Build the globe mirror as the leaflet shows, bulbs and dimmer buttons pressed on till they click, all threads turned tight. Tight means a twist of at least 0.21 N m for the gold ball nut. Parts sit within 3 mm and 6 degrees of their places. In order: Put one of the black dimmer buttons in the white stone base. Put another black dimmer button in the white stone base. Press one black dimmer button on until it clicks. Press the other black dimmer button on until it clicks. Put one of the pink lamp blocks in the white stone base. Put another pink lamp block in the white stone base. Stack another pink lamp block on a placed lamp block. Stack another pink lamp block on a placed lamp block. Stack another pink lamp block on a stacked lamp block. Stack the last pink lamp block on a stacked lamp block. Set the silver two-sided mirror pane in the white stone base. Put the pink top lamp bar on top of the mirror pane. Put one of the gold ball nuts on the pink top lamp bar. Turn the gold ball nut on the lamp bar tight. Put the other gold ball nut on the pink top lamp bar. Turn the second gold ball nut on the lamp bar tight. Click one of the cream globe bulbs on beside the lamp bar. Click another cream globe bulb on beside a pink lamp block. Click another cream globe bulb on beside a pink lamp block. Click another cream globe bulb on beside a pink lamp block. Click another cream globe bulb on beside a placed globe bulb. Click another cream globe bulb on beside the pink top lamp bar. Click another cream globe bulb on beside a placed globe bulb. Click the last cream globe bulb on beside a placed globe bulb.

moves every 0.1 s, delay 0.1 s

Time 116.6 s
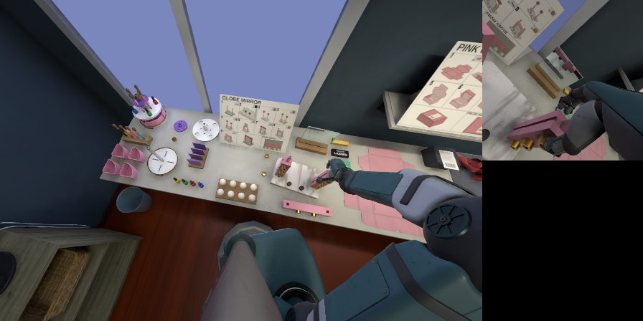C567 R598675307515599493531502595056t515511624i524582625m506583625e563545244 E580567

R487476513501498501500
R482481525501497502500
R490491540501497502500
R501498551501498501500
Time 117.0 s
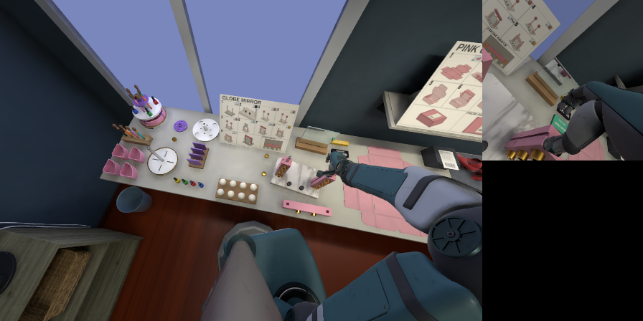C567 R594666313513599495528501596056t515511625i524582625m506583625e558541242 E580567

R510501554501498501500
R513501554
R514501553
R515502553501500500500
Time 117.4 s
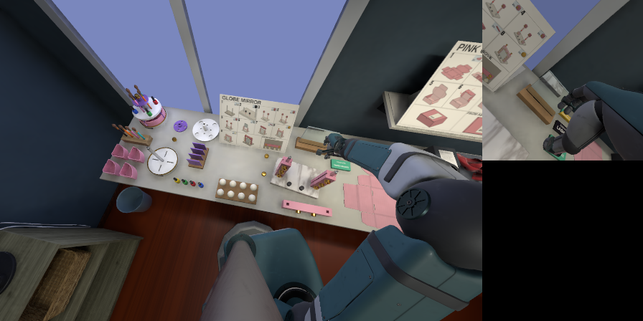C567 R596665336512599496526501597056t515511625i524582625m506583625e560550252 E580567

R516502553501500500500
R516502553501500500500
R515505551502500500500
R514511546
